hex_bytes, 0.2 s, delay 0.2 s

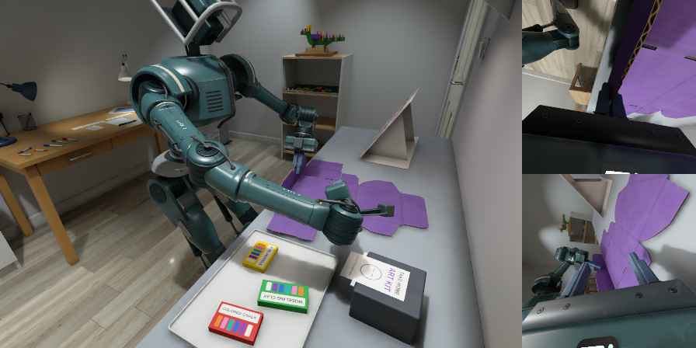R 202 382 592, 30 30 90, 33 86 -40, 70. L 114 448 885, -20 86 -46, 91 -1 -41, 3. Base. Camera 1278, -2 46 89, 100 3 0

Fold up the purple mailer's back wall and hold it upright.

8008008008008008005D47CC7FE7487F47237EDFFF800800800
